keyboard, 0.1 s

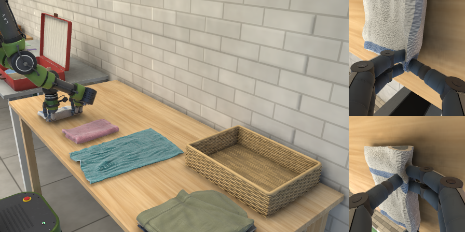R -529 737 1718, -37 81 46, 50 59 -63, 3, tips 0 -13 145, 12 7 146, -12 7 145. L -638 737 1633, -37 81 46, 50 59 -63, 0, tips 0 9 142, 12 -7 146, -12 -9 147. Base. Camera 777, 1 41 91, 100 -2 0

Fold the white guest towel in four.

R> d1 s2 x3 thumb 0 -4 3 index 0 5 2 middle 0 4 2 L> d1 s2 thumb 0 4 3 index 0 -5 2 middle 0 -4 2
